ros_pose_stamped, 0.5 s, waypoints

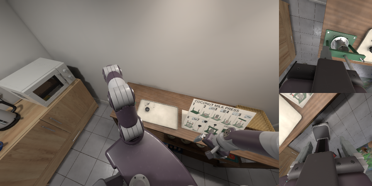R 321 -138 264, 0 0 -100, 0 -100 0, 94. L 212 614 154, 0 -1 -100, 52 -86 0, 0. Base. Head 47 52. Camera -7 59 875, 42 45 -79, 73 -68 0
right_pose: {position: {x: 0.3215, y: -0.1376, z: 0.2644}, orientation: {x: 1.000, y: 0.000, z: -0.001, w: 0.001}}
right_gripper: {position: 0.0940}
left_pose: {position: {x: 0.2122, y: 0.6142, z: 0.1536}, orientation: {x: 0.963, y: 0.268, z: -0.003, w: 0.003}}
left_gripper: {position: 0.0000}
base: {forward: 0.0000, left: 0.0000, turn_left: 0.000}
head: {pan: 0.821, tilt: 0.909}

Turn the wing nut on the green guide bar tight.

right_pose: {position: {x: 0.3212, y: -0.1382, z: 0.2644}, orientation: {x: 1.000, y: 0.000, z: 0.000, w: 0.001}}
left_pose: {position: {x: 0.2113, y: 0.5707, z: 0.1536}, orientation: {x: 0.963, y: 0.269, z: -0.001, w: 0.001}}
